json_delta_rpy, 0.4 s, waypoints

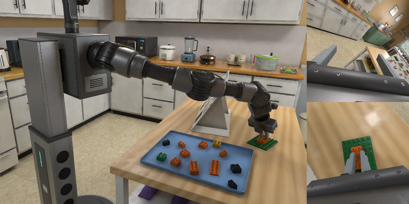R 560 -764 41, 57 -5 -82, -9 -100 0, 14. L 479 400 318, 92 -28 -27, -15 -90 40, 110. Camera -551 -1044 537, 71 63 -32, 67 -74 2

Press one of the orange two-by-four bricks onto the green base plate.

{"right": {"position": {"x": 3.6, "y": 0.1, "z": -2.1}, "rotation": {"roll": 0.0, "pitch": 0.0, "yaw": 0.1}}, "left": {"position": {"x": 4.3, "y": -4.7, "z": 0.2}, "rotation": {"roll": 0.2, "pitch": 0.2, "yaw": 0.0}}}
